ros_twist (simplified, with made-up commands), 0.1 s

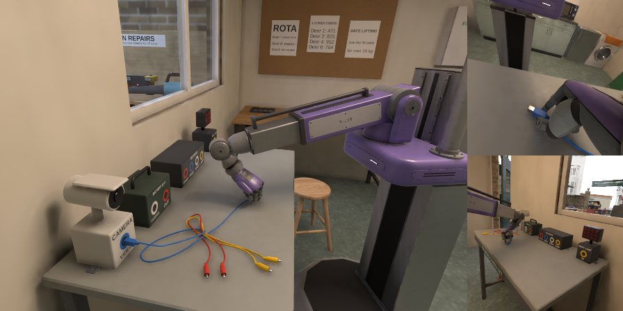R 534 22 14, -15 -32 -93, -79 61 -8, 0, tips 16 38 122, 16 62 122, 6 35 84, -8 31 75, -18 31 67. Base. Camera 733 864 514, -13 -92 -37, -99 13 3

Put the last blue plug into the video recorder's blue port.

twist: {linear: {x: 0.000, y: -0.002, z: 0.040}, angular: {x: 0.00, y: 0.00, z: 0.00}}
gripper: {position: 0.000}
thumb: {thumb_x: 0.000, thumb_y: 0.000, thumb_z: 0.000}
index: {index_x: 0.000, index_y: 0.000, index_z: 0.000}
middle: {middle_x: 0.000, middle_y: -0.007, middle_z: -0.014}
ring: {ring_x: 0.001, ring_y: -0.006, ring_z: -0.015}
little: {little_x: 0.003, little_y: 0.005, little_z: -0.018}
cmd_vel: {linear: {x: 0.000, y: 0.000}, angular: {z: 0.00}}
